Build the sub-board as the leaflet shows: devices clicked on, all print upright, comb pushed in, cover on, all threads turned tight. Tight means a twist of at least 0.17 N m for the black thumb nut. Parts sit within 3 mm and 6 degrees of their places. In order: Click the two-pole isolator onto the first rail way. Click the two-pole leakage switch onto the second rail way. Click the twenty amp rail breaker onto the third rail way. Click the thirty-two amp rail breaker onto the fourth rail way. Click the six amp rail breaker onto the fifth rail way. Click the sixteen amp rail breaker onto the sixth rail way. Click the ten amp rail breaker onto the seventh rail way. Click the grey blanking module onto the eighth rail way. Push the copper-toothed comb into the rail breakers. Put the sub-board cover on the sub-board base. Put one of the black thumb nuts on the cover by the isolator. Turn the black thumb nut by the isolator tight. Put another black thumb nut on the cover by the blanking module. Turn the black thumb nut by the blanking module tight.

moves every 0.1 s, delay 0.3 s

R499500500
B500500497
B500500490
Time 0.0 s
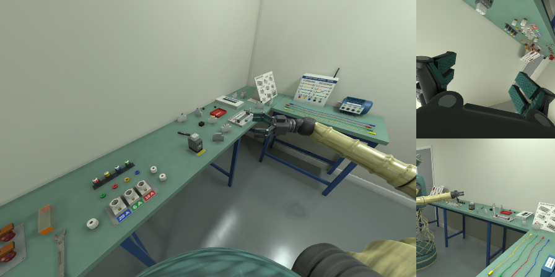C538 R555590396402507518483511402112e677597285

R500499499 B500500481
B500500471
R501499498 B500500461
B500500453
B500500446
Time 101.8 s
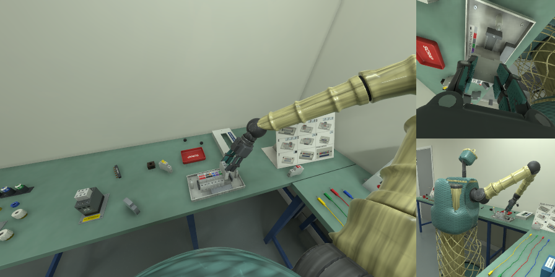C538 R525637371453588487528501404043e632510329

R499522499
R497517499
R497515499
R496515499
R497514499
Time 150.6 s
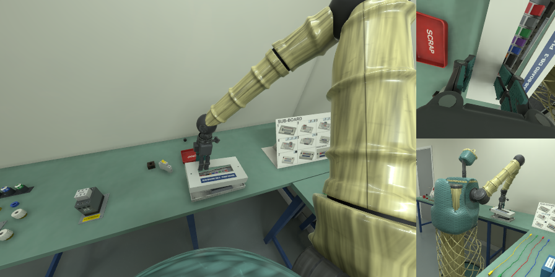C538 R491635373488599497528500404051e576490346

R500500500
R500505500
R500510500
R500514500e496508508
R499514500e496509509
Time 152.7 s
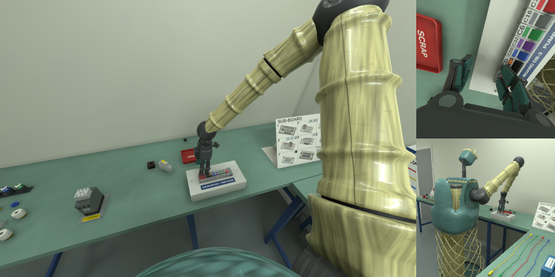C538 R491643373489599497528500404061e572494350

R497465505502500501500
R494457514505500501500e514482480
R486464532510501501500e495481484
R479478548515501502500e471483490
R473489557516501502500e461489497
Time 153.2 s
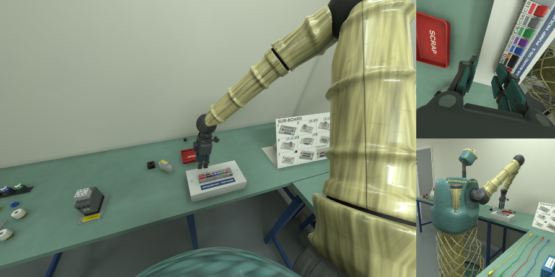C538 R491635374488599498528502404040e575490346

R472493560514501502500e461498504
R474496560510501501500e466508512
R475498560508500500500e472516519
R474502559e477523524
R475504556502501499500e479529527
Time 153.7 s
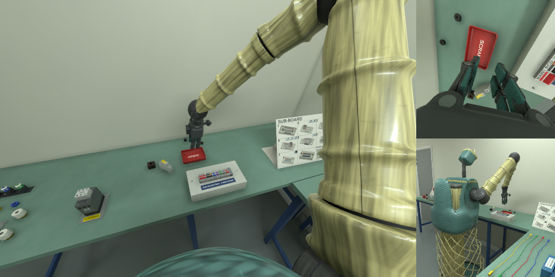C537 R478622402485596523526526407034e564484343

R476506553500501498500e480534528
R478509550499500497500e478537528
R479514547497500496500e475540527
R481519543497501495500e472542526
R486530533498501496500
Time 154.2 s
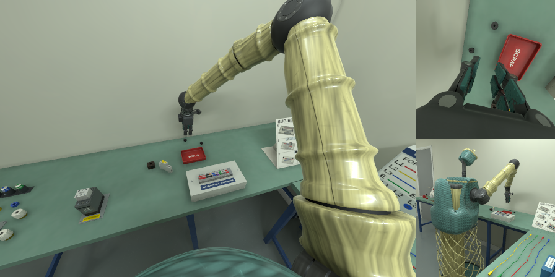C538 R465623432488596526526529408034e552498356

R490538523499500498500
R494543515
R497544511e488531513
R498537507
R499526505
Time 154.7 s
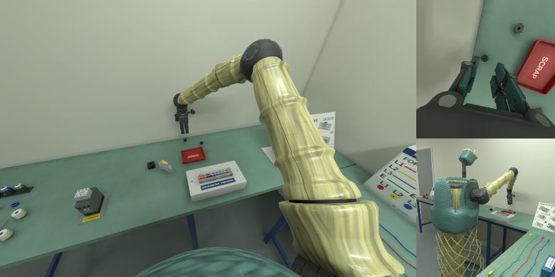C538 R457638451494598521527522406034e539519368

R499511502
R499503499
hold
hold
R499510501
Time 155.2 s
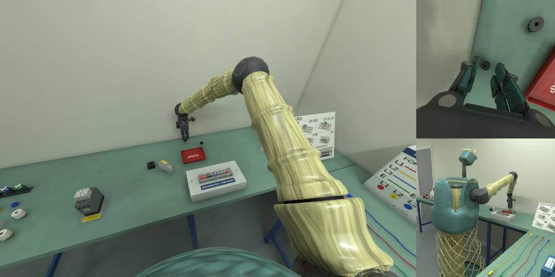C538 R456652454494597522527523406034e534531373

R497519502
R496524504
R498521505e497518506
R500513502e500512504
Re501503501
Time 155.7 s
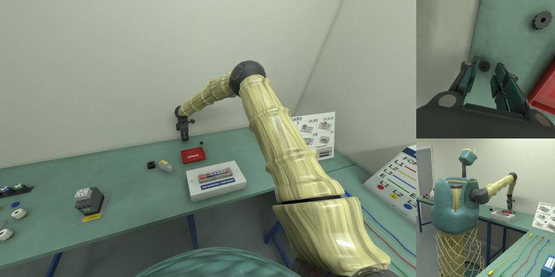C538 R455657455494597522527523407034e532533373

hold
R499499499500500500478
hold
hold
hold
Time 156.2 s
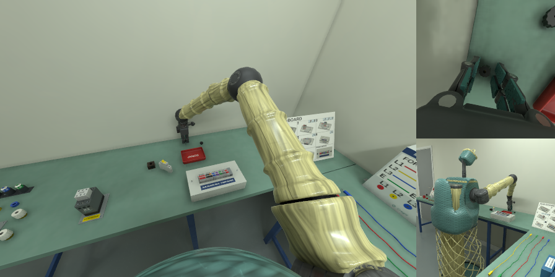C538 R455661456494597522527523407034e532538375

hold
hold
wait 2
R500492500
R500480500
R500461500
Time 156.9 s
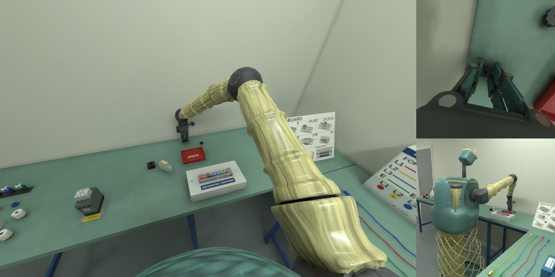C538 R454661455494597522527523406021e532538375

R500448498500499500500e511472491
R501444492501493499500e518467489
R504450483502485498500e523465487
R507464470505475496500e528464485
R509479459507466495500
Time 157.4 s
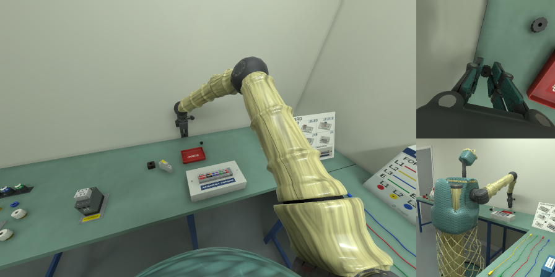C538 R455646455494597522528523407021e534529372

R510489453508460493500
R511493450507458491500e529474485
R512495448507457489500e529479486
R512496445506455488500e529482487
R513498442505453486500e528486488
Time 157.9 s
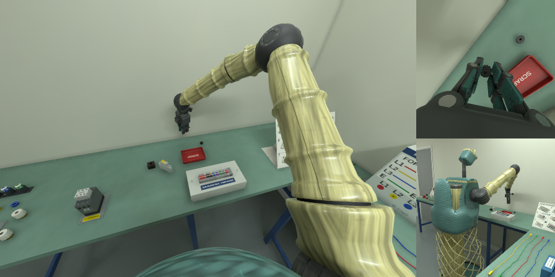C538 R459629438488595529572528436021e549510364

R513499442505452485500e526489489
R513501441503451485500e525493492
R513501441501451484500e523497494
R513504441499451484500e521502498
R513506441496451485500e518505500
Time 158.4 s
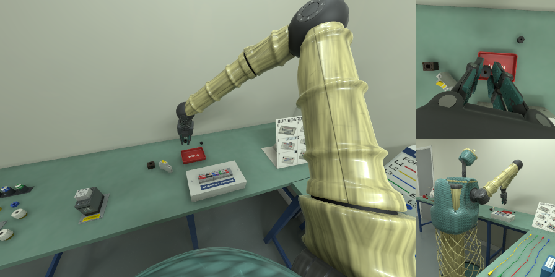C538 R466627408485594530598510517021e564500356

R513507442493451485500e516510504
R512509443491452486500e513515509
R512514448489456488500e508520513
R510520455489462491500e502522515
R506522473492477495500e496519514
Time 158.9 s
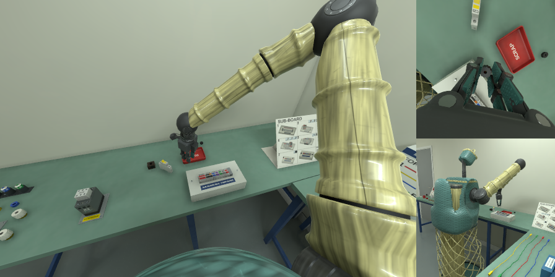C538 R473629379489598518552490585021e574500354

R502520489496491498500e493514511
R500513498e495508506
Re498503502
R500500500500500500500
hold
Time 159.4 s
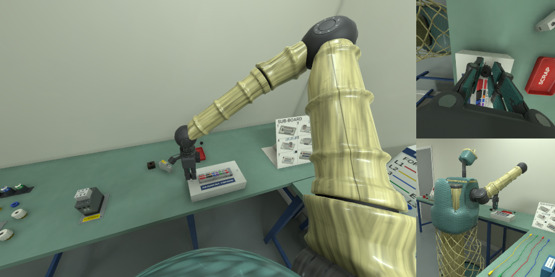C538 R478639357500600500489500599021e575509361

R499500500499500499500
R500503500494500498500
R500506499489500497500
R500512500490500498500
R500514500494501499500
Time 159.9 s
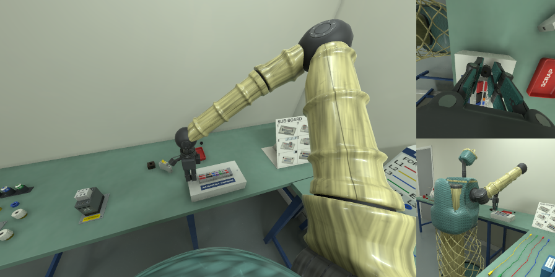C538 R478640357500600499489501599021e574510361

R500510500498508499500e499507504
R501503499500518499500e501499499
R501502499500532500500
R501502499500543500500e500484491
R501502499500549499500e496480489
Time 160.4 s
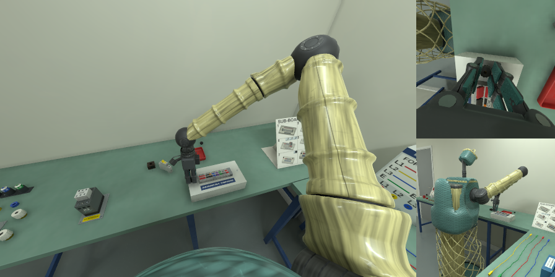C538 R478645357503599486494514599021e574517365

R501502499500551499500
R501502499500550499500e483471484
R501502499500547499500
R500501499500535499500e479476485
R500501499500523499500
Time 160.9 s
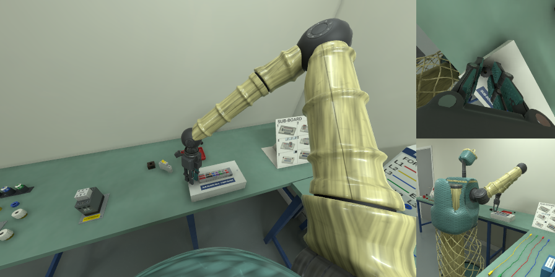C537 R478645357492599488565514574021e572508360

R500501500500512500500
hold
hold
R500501500500500500510
R500501500500500500507
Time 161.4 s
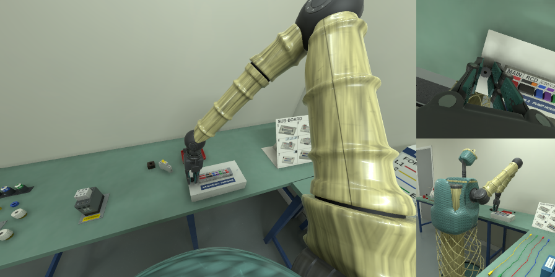C538 R479645357487599494595514528021e564496353

hold
hold
R500500499501500499500
R497503497503500493500
R495504494506500487500
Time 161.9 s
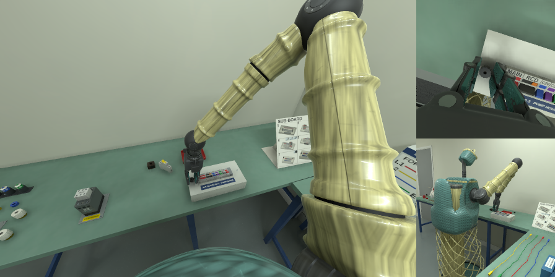C538 R479645357487599494595514528028e564496353

R497503487505500490500e453482486
R503500482502500496500e481489490
R507499486
R508499498
R501500512
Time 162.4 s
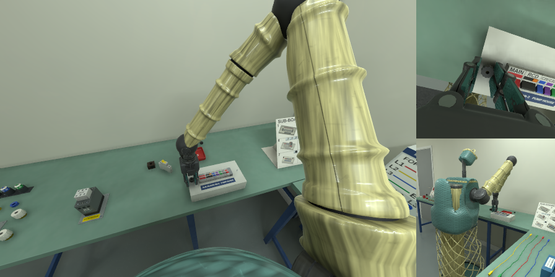C538 R479647354500600500596500528029e548490349

R497500522
R495501527e510512511
R494501526e508513511
R493500516
R493500503
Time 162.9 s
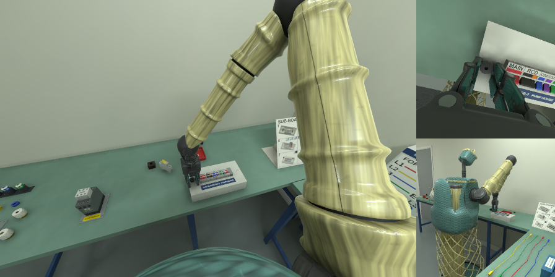C537 R480647356500600500596500528029e549490349

R497500488
R503499478
R506499473e493488490
R506499474e495490491
R507500485
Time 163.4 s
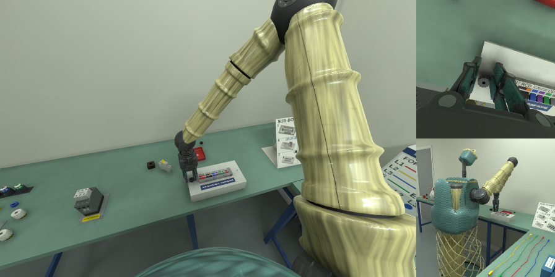C538 R477647360500600500596500528029e548493351

R507500498
R503500512
R497500522
R495500527
R494500526e508512511
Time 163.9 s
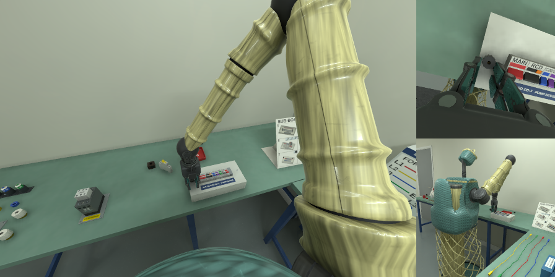C537 R481647351500600500596500528029e547488347

R493500516
R493500503
R497500488
R503499478
R506499473e493488489
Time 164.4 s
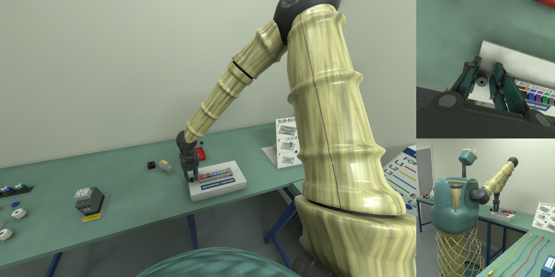C538 R478647362500600500596500528028e550494352

R506499474e495490490
R507499485
R507499497
R503500512
R497501522
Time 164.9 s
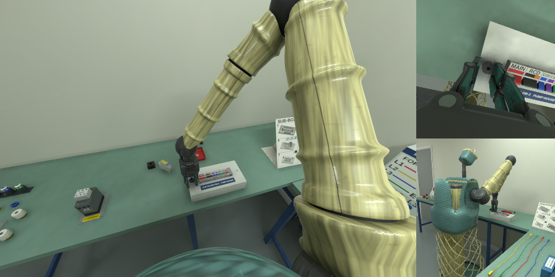C538 R479647354500600500596500528029e545489347

R495501527e510512512
R494501526e508512512
R493500516
R493500503
R497500488
